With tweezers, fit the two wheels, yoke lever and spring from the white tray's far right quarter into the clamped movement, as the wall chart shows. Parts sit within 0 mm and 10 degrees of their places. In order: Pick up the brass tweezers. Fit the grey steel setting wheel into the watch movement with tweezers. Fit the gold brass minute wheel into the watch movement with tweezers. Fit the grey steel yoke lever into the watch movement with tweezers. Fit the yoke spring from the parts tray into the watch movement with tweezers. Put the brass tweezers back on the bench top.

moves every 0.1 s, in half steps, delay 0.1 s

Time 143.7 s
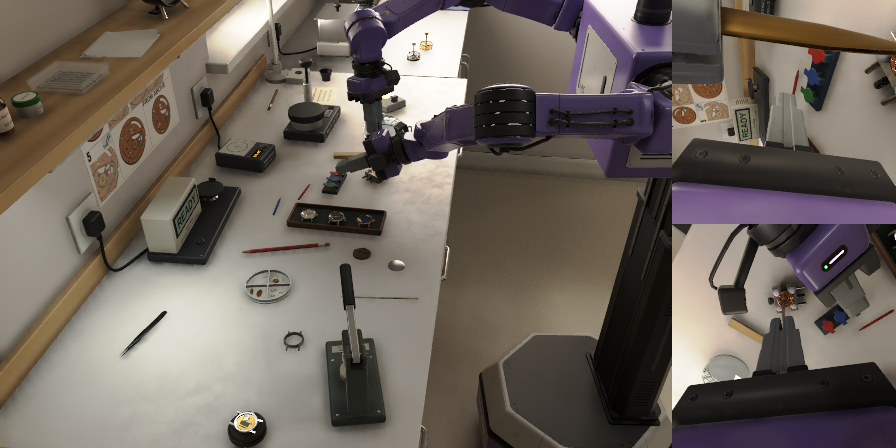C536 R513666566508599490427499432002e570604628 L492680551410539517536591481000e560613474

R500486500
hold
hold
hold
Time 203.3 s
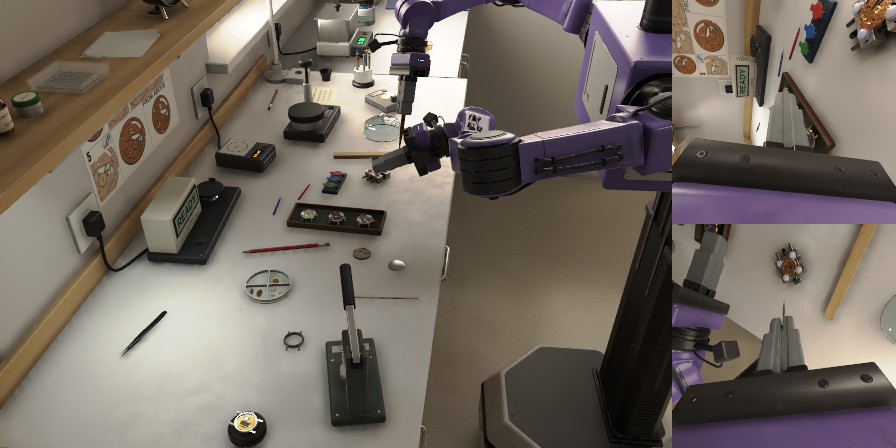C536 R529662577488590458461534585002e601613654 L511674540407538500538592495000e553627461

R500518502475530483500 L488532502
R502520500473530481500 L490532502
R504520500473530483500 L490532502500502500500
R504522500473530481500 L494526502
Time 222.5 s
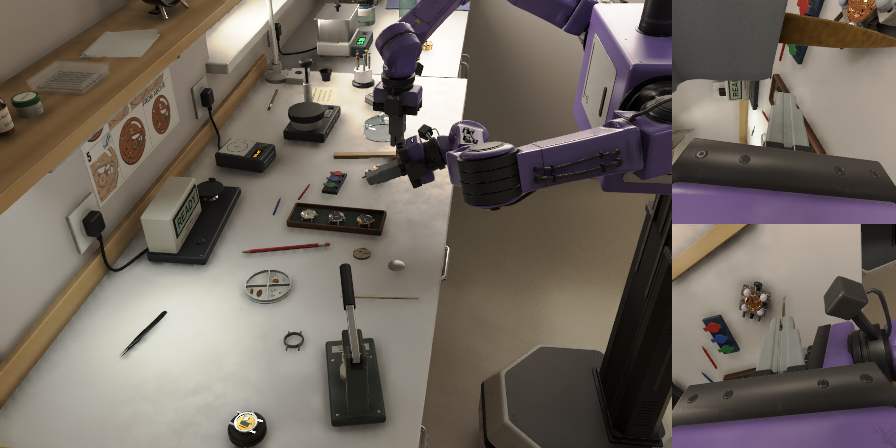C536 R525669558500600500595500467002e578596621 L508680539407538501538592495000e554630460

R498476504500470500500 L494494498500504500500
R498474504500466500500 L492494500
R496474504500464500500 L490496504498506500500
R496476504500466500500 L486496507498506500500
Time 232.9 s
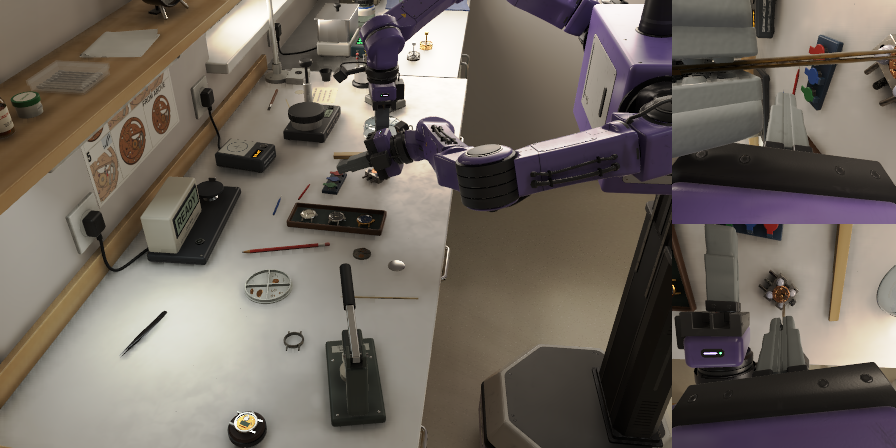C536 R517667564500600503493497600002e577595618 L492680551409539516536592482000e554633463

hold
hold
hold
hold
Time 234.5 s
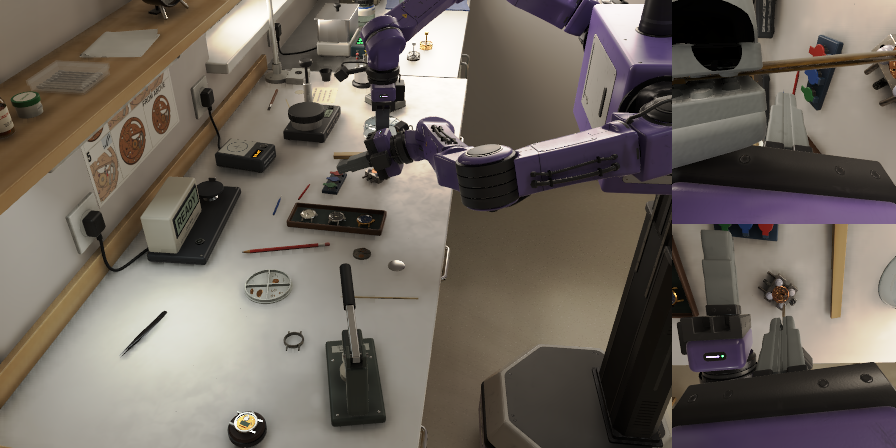C536 R517667564500600504500496600002e577595618 L492680551409539516536592482000e554634463

hold
hold
R500500498502504500500
R500500498502508500500
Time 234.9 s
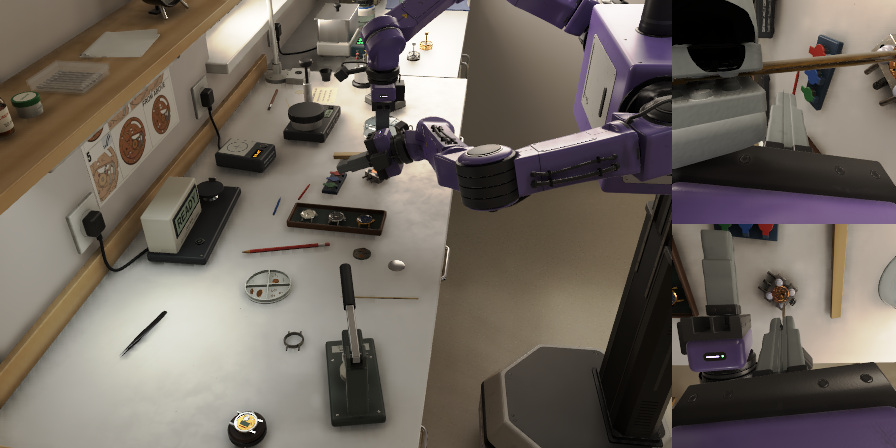C536 R517667564500600504500496600002e577595618 L492680551409539516536592482000e554634463

R500500498502508500500
hold
hold
hold
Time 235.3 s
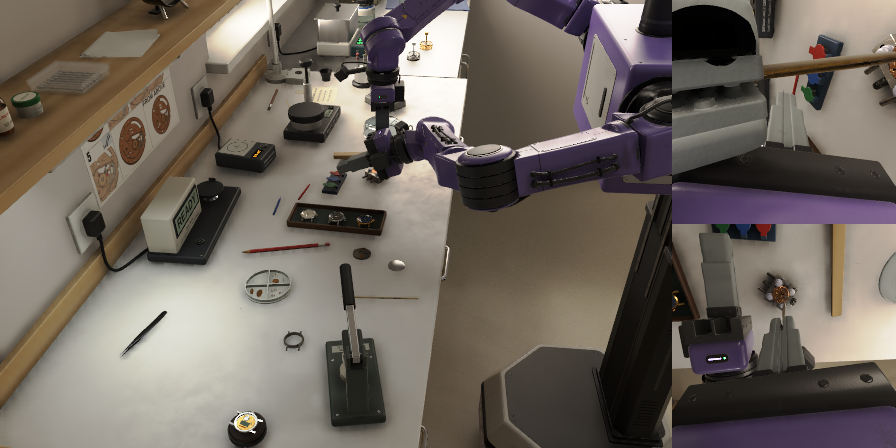C536 R517667563500600505504495600002e577595617 L492680551409539516536592482000e554634463

hold
hold
hold
R500500500500500500509
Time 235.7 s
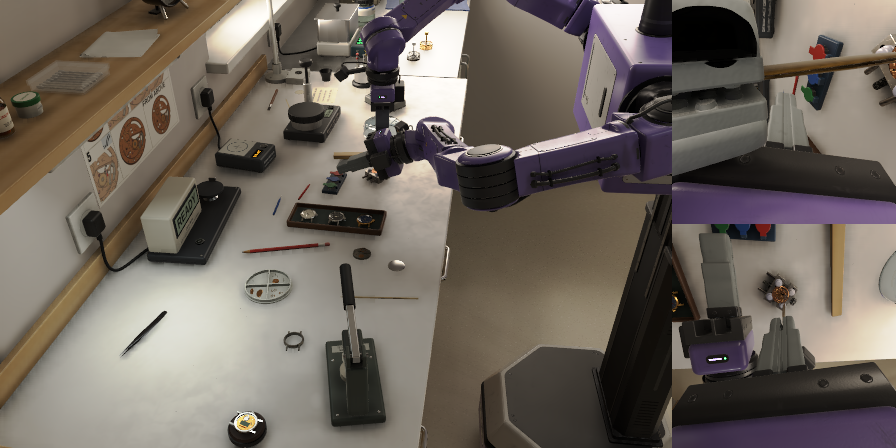C536 R517667563500600505504495600002e577595617 L492680551409539516536592482000e554633463

hold
hold
hold
R500500500500500500509
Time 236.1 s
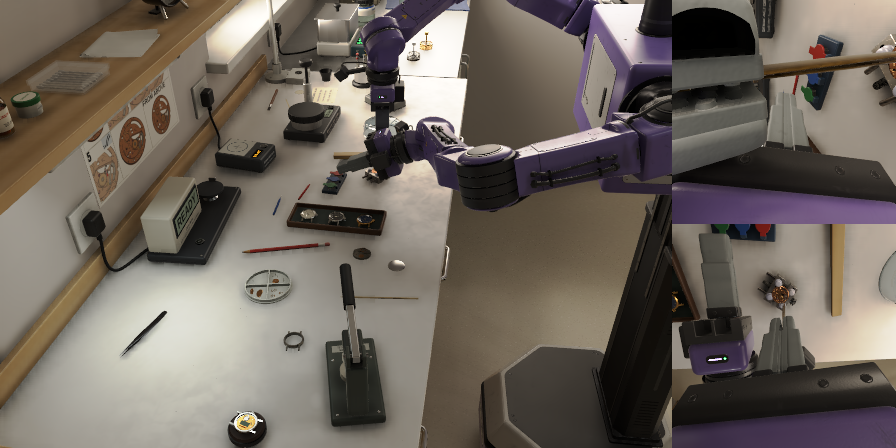C536 R517667563500600505504495600002e577595617 L492680551409539516536592482000e554633463

hold
hold
R500496500
R500494500
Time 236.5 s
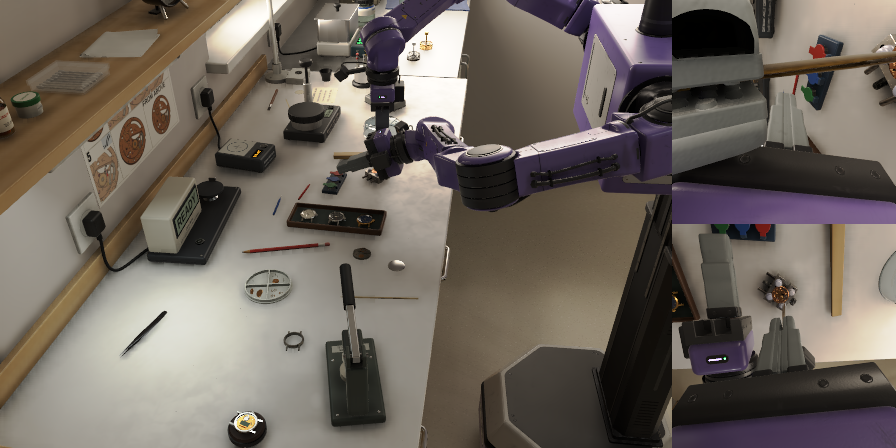C536 R517667564500600505504495600002e577595617 L492680551409539516536592482000e554634463

R500490500
R500490500
hold
hold
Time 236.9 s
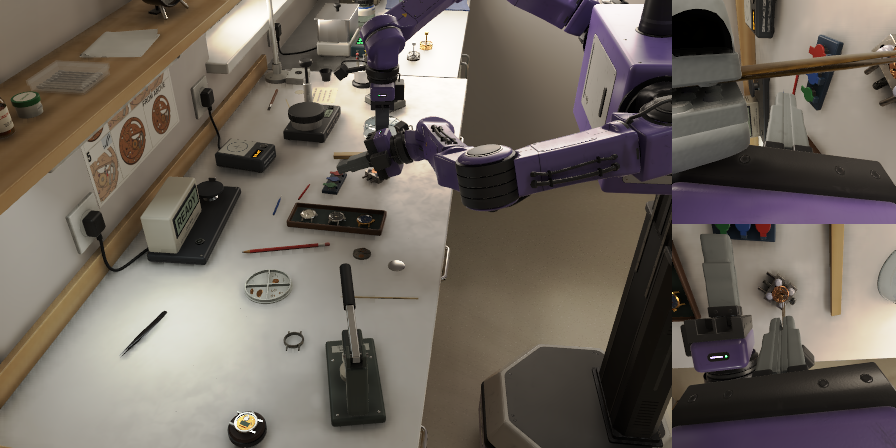C536 R517666564500600505504495600002e577595617 L492680551409539516536592482000e554634463

hold
hold
R502492502500502500490 L499484484
R502484506496506500500 L497470472
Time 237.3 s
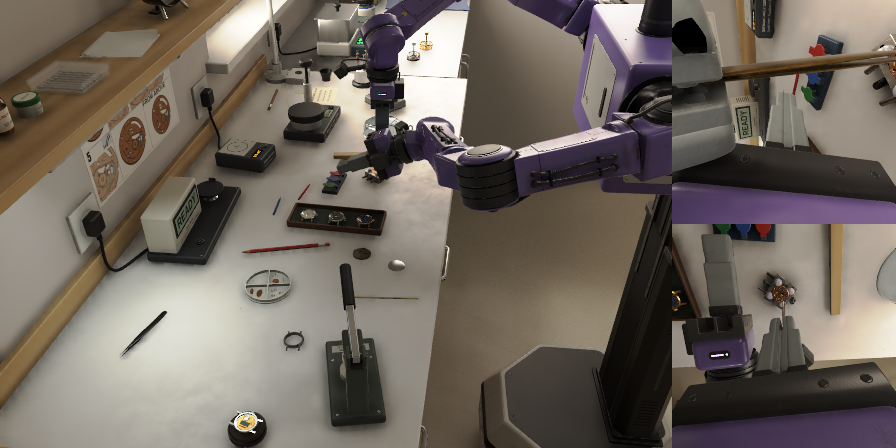C536 R517665564500600505504495600002e577594617 L492680551409539516536592482000e554633462

R503478518490514500500 L501458472502494500500
R503476530484524501500 L505456486502488500500
R504478542480532501500 L514460509506480500500e493484534
R504480550478536501500 L521462533508472502500e491484566
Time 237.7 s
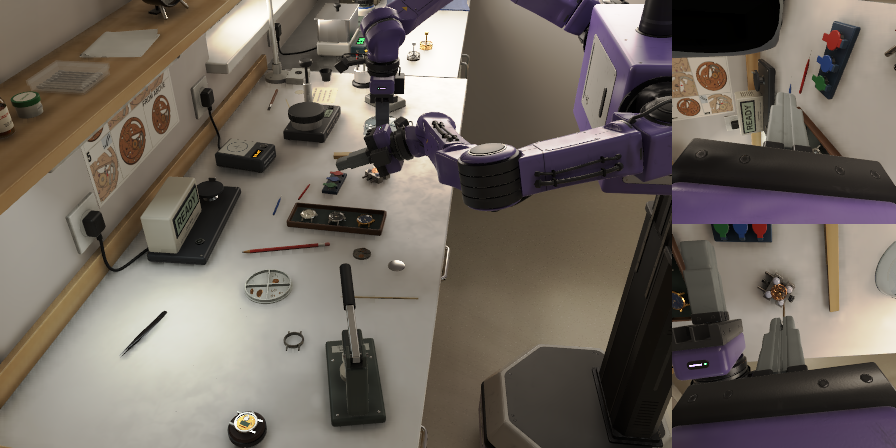C536 R517663565500600501510499600002e579594620 L492675547409539514536592483000e554630460

R504484552476538501500 L528466549510468502500e492484590
R504484550476538501500 L530470553510468502500e496486594
R506484546478538501500 L524478539506474502500e499484576
R508484544478536501500 Le502494546
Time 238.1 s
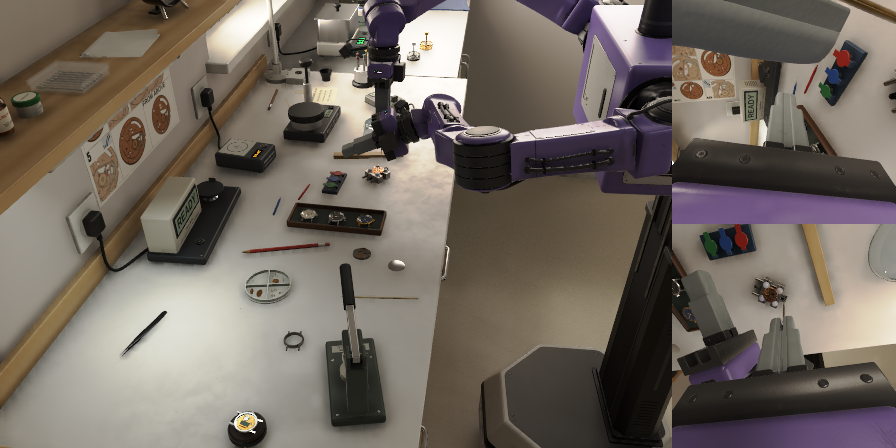C536 R517660574498599488531512594002e585596633 L496669554407538501538592494000e553627473

R508486544478536501500
R508486544478536501500
R508488544478536501500
R510488544478536501500
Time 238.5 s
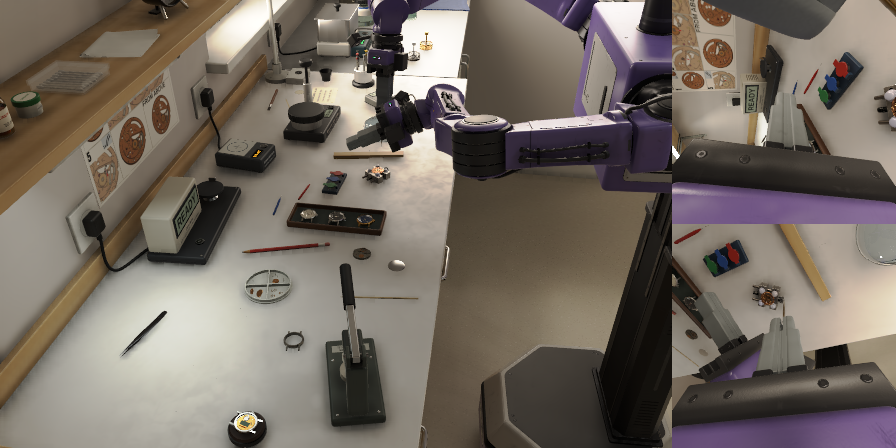C536 R518658580494597477548523584002e591598642 L497668556407538496538593497000e553627476

R510488544476536501500
R510488542478534501500
R507492530484526501500
hold
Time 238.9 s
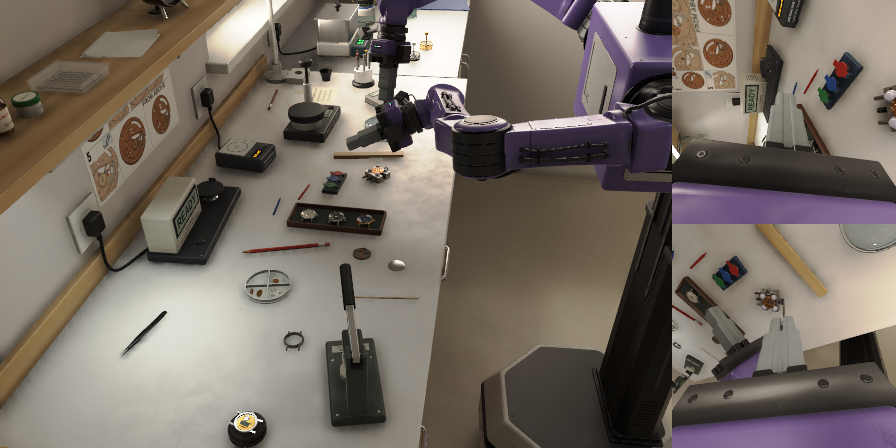C536 R520656587488594467563533571002e599601650 L497668556407538496538593497000e553627476

R502498506
hold
hold
hold
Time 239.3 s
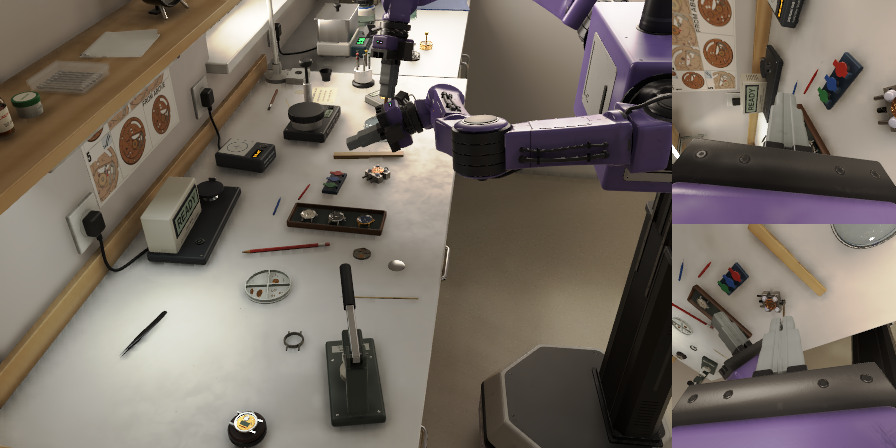C536 R520656588486593466566535567002e600602651 L497668556407538496538593497000e553627476

hold
B504500507
B511500518
L498500498 B519501533
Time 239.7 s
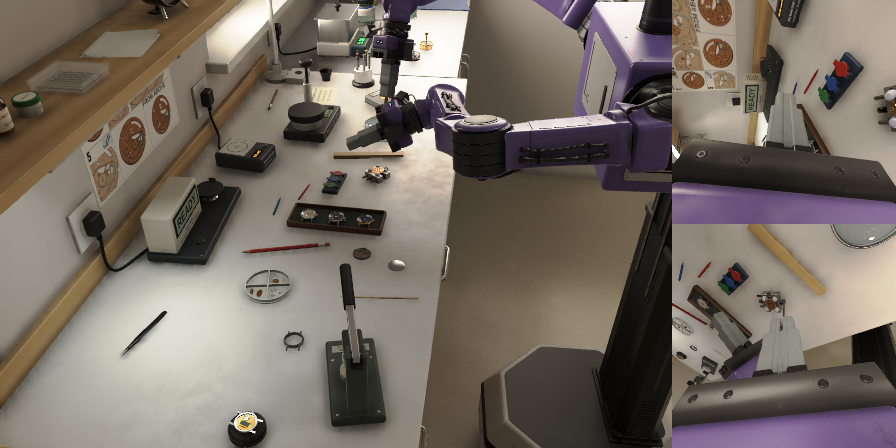C536 R519655587486593465565535568002e595602650 L497667554407537495537593497000e552627475

R492502496 L494504494 B525501546
R492502494 B532502557
B537502565
L498500496502500500500 B542503572
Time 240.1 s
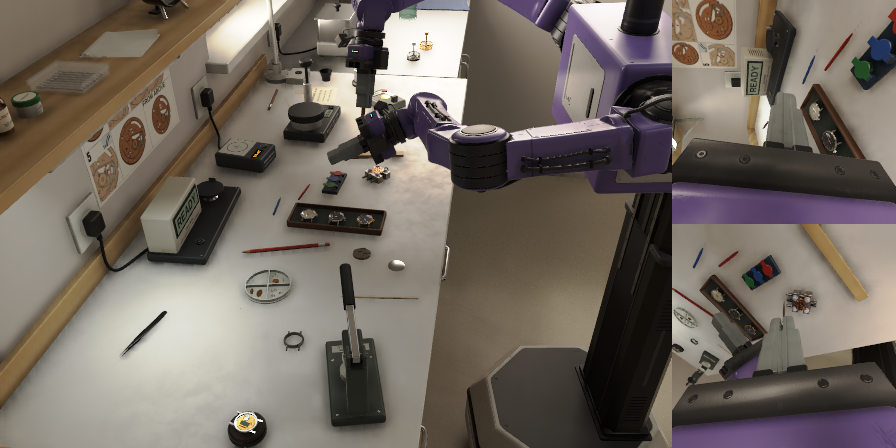C536 R501655569491593464555535576002e565602641 L483668533409537482538593502000e550627460

B544503576
L498500496 B546503579
R500500496 B545503579
B544503577
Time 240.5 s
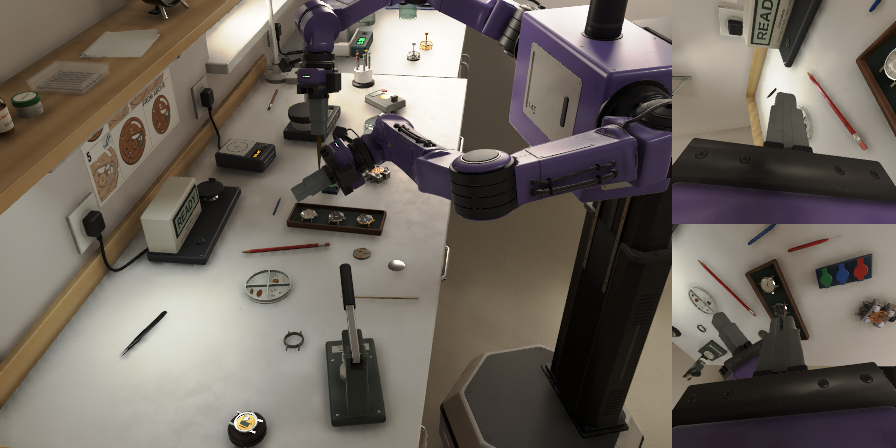C536 R480655540499593463540535585002e534602625 L470668502414538466536593510000e549627445

B540503571
B536502563
L504498502 B530502553
R502498504 B524501541
